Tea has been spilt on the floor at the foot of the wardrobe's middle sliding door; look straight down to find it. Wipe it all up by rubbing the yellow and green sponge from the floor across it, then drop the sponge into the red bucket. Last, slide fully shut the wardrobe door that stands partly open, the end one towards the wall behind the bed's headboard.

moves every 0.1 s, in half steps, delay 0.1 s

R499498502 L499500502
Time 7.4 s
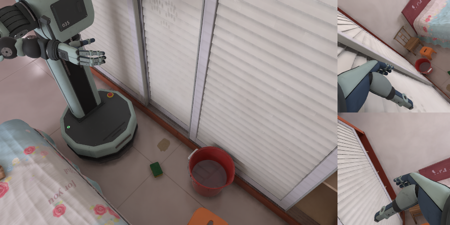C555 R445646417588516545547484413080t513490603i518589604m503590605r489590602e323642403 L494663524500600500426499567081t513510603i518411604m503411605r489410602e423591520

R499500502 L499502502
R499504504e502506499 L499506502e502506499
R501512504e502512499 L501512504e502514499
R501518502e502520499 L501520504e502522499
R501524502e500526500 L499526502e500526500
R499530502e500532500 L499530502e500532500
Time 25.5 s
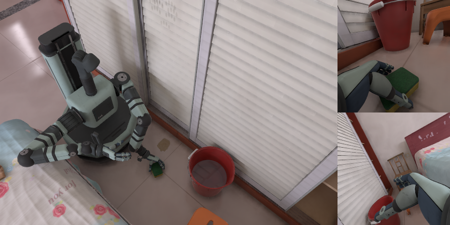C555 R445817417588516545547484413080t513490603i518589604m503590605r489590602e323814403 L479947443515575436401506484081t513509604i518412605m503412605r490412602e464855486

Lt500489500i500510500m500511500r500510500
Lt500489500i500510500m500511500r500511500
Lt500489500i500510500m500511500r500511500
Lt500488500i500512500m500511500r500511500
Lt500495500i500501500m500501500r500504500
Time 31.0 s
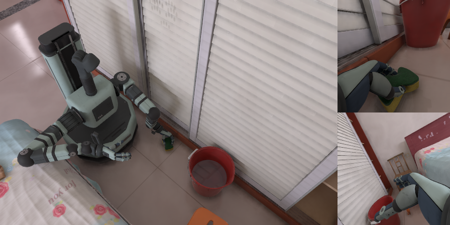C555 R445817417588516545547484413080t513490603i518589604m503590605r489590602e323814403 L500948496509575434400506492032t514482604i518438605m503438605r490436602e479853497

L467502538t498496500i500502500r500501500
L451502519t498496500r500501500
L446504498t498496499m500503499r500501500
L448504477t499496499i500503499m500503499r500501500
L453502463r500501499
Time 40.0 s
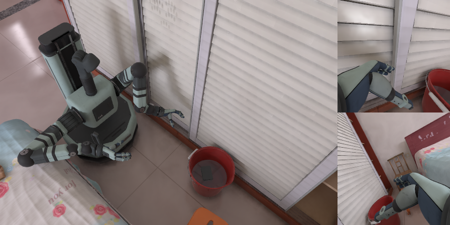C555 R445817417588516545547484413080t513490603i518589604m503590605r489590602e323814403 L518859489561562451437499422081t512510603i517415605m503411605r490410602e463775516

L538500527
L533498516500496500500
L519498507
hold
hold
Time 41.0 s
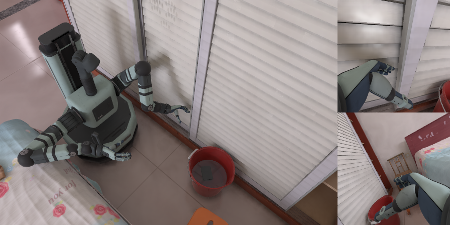C555 R445817417588516545547484413080t513490603i518589604m503590605r489590602e323814403 L526860494564562455443499418081t512511603i517415605m503411605r490410602e467776520

hold
hold
hold
hold
hold
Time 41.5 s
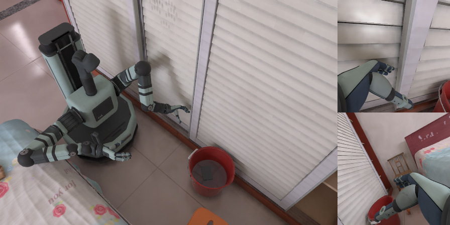C555 R445817417588516545547484413080t513490603i518589604m503590605r489590602e323814403 L526860494564562455443499418081t512511603i517414605m503411605r490410602e467776519

hold
hold
hold
hold
hold
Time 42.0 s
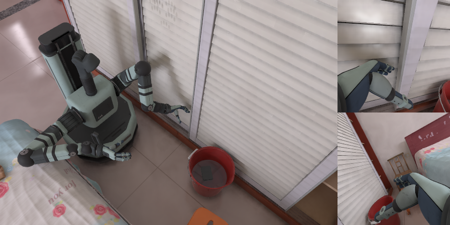C555 R445817417588516545547484413080t513490603i518589604m503590605r489590602e323814403 L526860494564562455443499418081t512511603i517414605m503411605r490410602e467776519

hold
hold
hold
hold
hold
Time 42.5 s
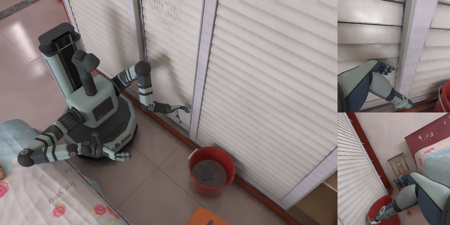C555 R445817417588516545547484413080t513490603i518589604m503590605r489590602e323814403 L526860494564562455443499418081t512511603i517414605m503411605r490410602e467776519

hold
hold
hold
L507500494
L517500487498502499500
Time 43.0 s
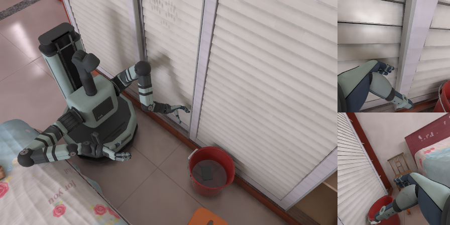C555 R445817417588516545547484413080t513490603i518589604m503590605r489590602e323814403 L526860494564562455443499418081t512511603i517413605m503411605r490410602e467776519

L524500481495502497500
L529500476497500497500
L539502467496500495500
L553500452i502499500
L562502446495504495500
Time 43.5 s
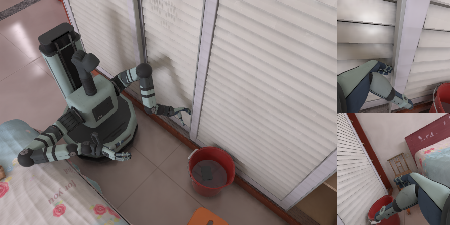C555 R445817417588516545547484413080t513490603i518589604m503590605r489590602e323814403 L534860488566559454443499418081t512511603i513410603m503411605r490410602e470780515

L564502445495504495500i505501501
L560502448496504495500i505501501
L559500449496504495500i505502501
L559498449496504495500i506502501
L560498448496504495500
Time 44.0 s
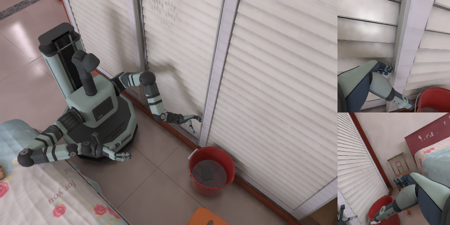C555 R445817417588516545547484413080t513490603i518589604m503590605r489590602e323814403 L550860473568555452443499418081t512511603i514410604m503410605r490410602e474790508

L560498446495504495500i506502501
L559498449494506493500i507502501
L555496452i507503501
L549496458498504494500
L540496464498504494500i506503501
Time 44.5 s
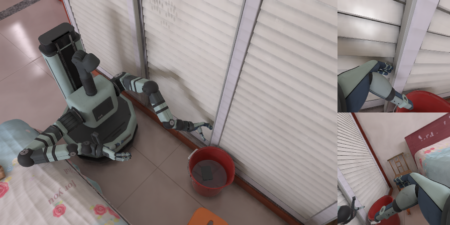C555 R445817417588516545547484413080t513490603i518589604m503590605r489590602e323814403 L565860460569552450442498418081t512511603i518410604m503410605r490410602e477802501

L533496468497504497500
L526496474497504497500
L519496480
L511496489i504505501
Li504505502
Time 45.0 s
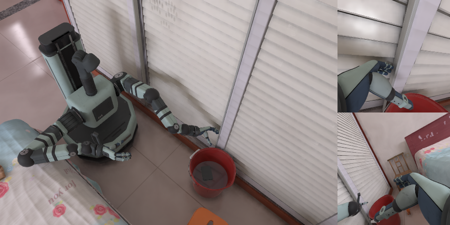C555 R445817417588516545547484413080t513490603i518589604m503590605r489590602e323814403 L571861454570550449442498419081t512511603i519409603m503410605r490410602e478810497

Li504506502
L505496495499504498500
Li503506501
Li503507502
Li503508502
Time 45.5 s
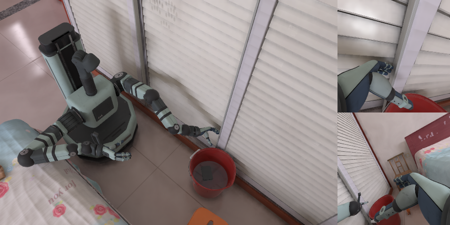C555 R445817417588516545547484413080t513490603i518589604m503590605r489590602e323814403 L571861454571549449442498418081t512511603i518410603m503410605r490410602e478810497

L505496495i503510503
L508494492499506498500i503512503
L511494489i503513503
L514494484i504514504
L514494484i505515504
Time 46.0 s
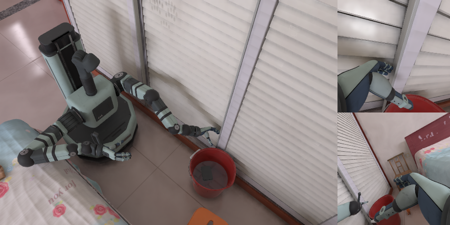C555 R445817417588516545547484413080t513490603i518589604m503590605r489590602e323814403 L572860453571549449442499418081t512511603i516411604m503410605r490410602e478812496

L512496484
L510496485
L510496483i506513503
L509494481
L509494481
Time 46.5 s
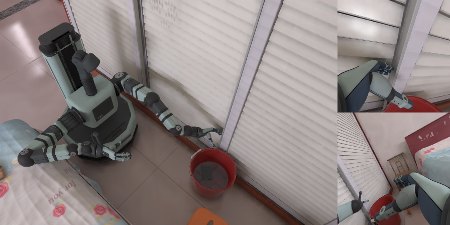C555 R445817417588516545547484413080t513490603i518589604m503590605r489590602e323814403 L575860452571549449442498418081t512511603i517413605m503410605r490410602e478817495

L510494483
L510496483
L510494483
L510494483499506496500
L499500502500500500500
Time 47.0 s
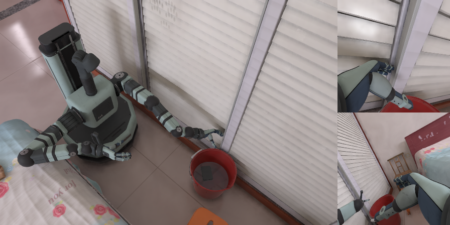C555 R445817417588516545547484413080t513490603i518589604m503590605r489590602e323814403 L577860450571549450443498418081t512511603i516413605m503410605r490410602e478823493

hold
hold
Li502507501
Li502506501
hold
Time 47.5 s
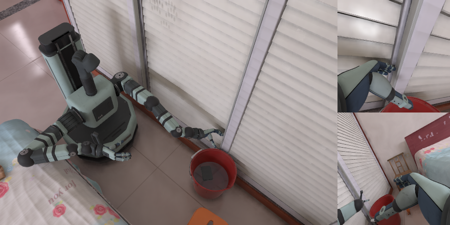C555 R445817417588516545547484413080t513490603i518589604m503590605r489590602e323814403 L576860451572549451444499417081t512511603i520419606m503410605r490410602e478822493

Li501505500
hold
Li501504500
Li500506501
Li499507502
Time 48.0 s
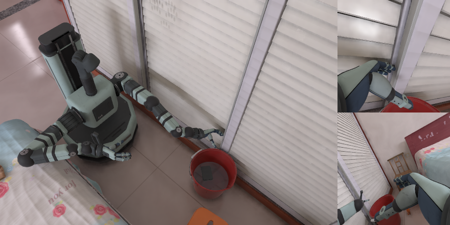C555 R445817417588516545547484413080t513490603i518589604m503590605r489590602e323814403 L576860450572549451444499417081t512511603i520418606m503410605r490410602e478822493

Li499508502
Li499507501
Li500506501
Li500505501
hold
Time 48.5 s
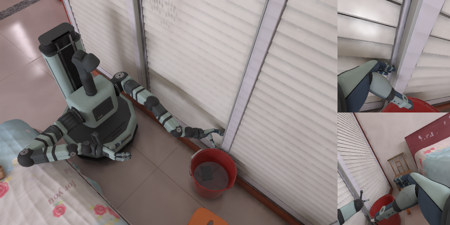C555 R445817417588516545547484413080t513490603i518589604m503590605r489590602e323814403 L577860450572549451444499417081t512511603i518419606m503410605r490410602e478822493

hold
hold
Li500504500
hold
Li500503500
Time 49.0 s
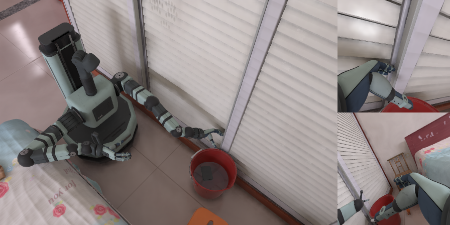C555 R445817417588516545547484413080t513490603i518589604m503590605r489590602e323814403 L577860450572549450444499417081t512511603i518419606m503410605r490410602e478822493

hold
hold
Li500504501
Li500505501
hold
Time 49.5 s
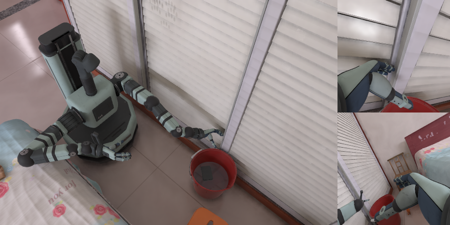C555 R445817417588516545547484413080t513490603i518589604m503590605r489590602e323814403 L577860450572549450443499418081t512511603i517418606m503410605r490410602e478822493

Li500506501
Li501506501
hold
Li501506501
hold
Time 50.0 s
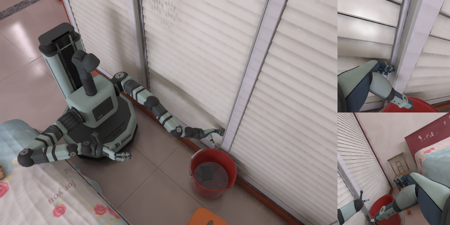C555 R445817417588516545547484413080t513490603i518589604m503590605r489590602e323814403 L577860450572549450443499418081t512511603i517419606m503410605r490410602e478822493

Li501507501
hold
hold
hold
hold
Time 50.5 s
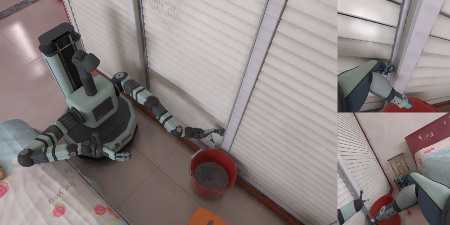C555 R445817417588516545547484413080t513490603i518589604m503590605r489590602e323814403 L577860450572549450444499417081t512511603i517419606m503410605r490410602e478822493

hold
Li501506501
hold
Li501507501
hold
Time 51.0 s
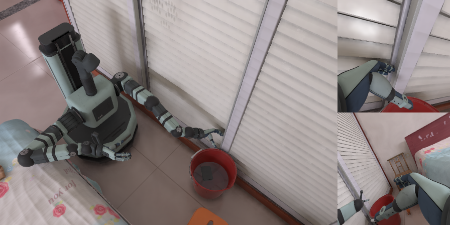C555 R445817417588516545547484413080t513490603i518589604m503590605r489590602e323814403 L577860450572549450444499417081t512511603i517419606m503410605r490410602e478822493

hold
hold
hold
Li501506501
hold
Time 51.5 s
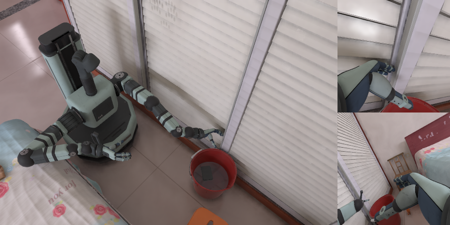C555 R445817417588516545547484413080t513490603i518589604m503590605r489590602e323814403 L577860450572549450444499417081t512511603i517420606m503410605r490410602e478822493

hold
Li501507501
hold
hold
hold
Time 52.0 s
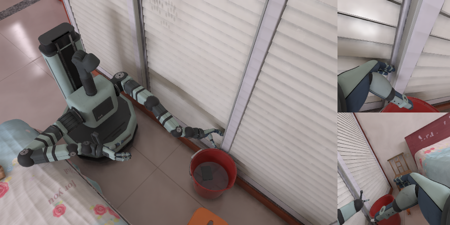C555 R445817417588516545547484413080t513490603i518589604m503590605r489590602e323814403 L577860450572549450444499417081t512511603i517419606m503410605r490410602e478822493

L480498503
L458494512
L438486515i500499500
L425484512i500490499
L419480506i500487498
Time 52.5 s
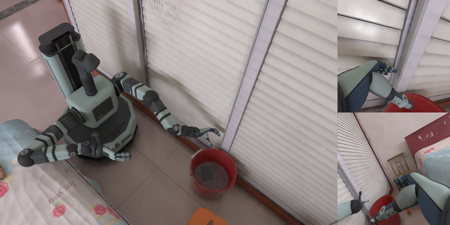C555 R445817417588516545547484413080t513490603i518589604m503590605r489590602e323814403 L566858452571549449443499418081t512511603i518424607m503410605r490410602e475805497

L421480499i500490498
L428482495
L439484496
L453488496
L468492498
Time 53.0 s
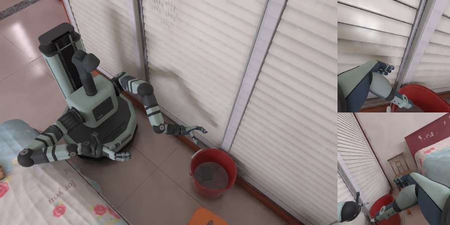C555 R445817417588516545547484413080t513490603i518589604m503590605r489590602e323814403 L547853452571549449442499418081t512511603i518413605m503410605r490410602e468794497

L484496500
hold
hold
hold
hold
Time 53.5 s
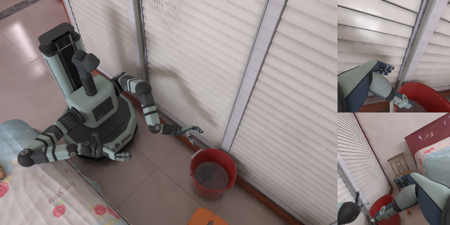C555 R445817417588516545547484413080t513490603i518589604m503590605r489590602e323814403 L544853452571549449443499418081t512511603i518413605m503410605r490410602e467793497

hold
hold
hold
hold
hold
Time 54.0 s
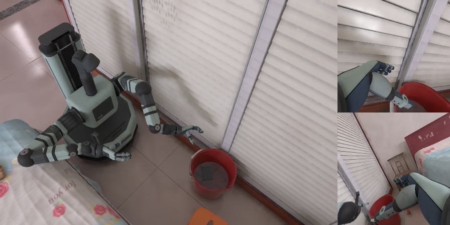C555 R445817417588516545547484413080t513490603i518589604m503590605r489590602e323814403 L544853452571549449443499418081t512511603i518413605m503410605r490410602e467793497

hold
hold
hold
L500498500
hold
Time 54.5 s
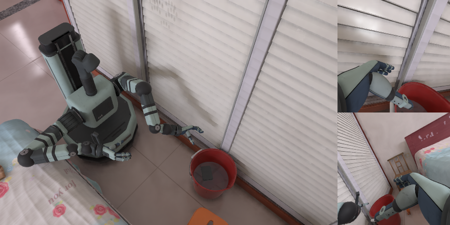C555 R445817417588516545547484413080t513490603i518589604m503590605r489590602e323814403 L544853452571549449443499418081t512511603i518413605m503410605r490410602e467794497

hold
hold
hold
hold
hold
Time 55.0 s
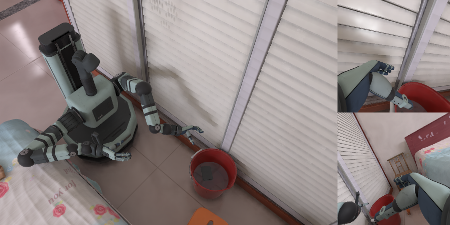C555 R445817417588516545547484413080t513490603i518589604m503590605r489590602e323814403 L544853451571549449443499418081t512511603i518413605m503410605r490410602e467794497

done
